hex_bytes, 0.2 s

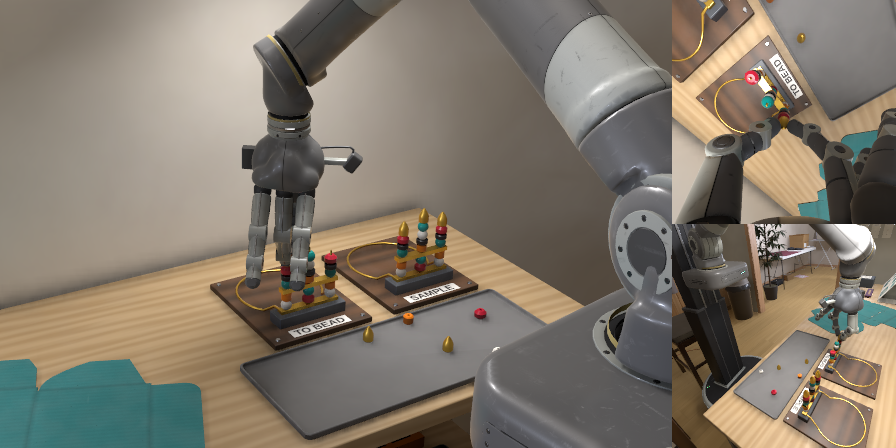R -51 646 1308, 0 100 0, -9 0 -100, 8, tips 0 -17 176, 30 123 158, 0 14 178, -30 120 161. Camera 782, 1 42 91, 100 -3 0

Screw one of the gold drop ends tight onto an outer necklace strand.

8008008008008018E3FFF80081A8058007D98198007ED8038007AC850
